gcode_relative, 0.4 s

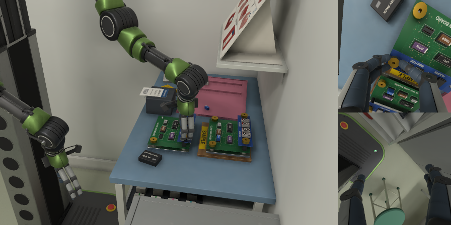R 147 -205 723, 26 -13 -96, 70 -65 28, 126, tips 0 -75 146, 12 74 147, -12 74 147. L 521 -41 873, 2 -8 -100, -33 94 -8, 17, tips 0 17 145, 12 -17 146, -12 -16 146. Base. Camera 601 -958 1503, -13 85 -51, 99 16 2

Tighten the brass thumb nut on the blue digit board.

T2 G91 G1 X-1.4 Y-1.3 Z0.1 A0.2 B-0.5 C35.9 S22.9
T2 M100 (thumb) 0.0 4.3 0.7
T2 M100 (index) 0.0 -3.5 0.5
T2 M100 (middle) 0.0 -3.4 0.5
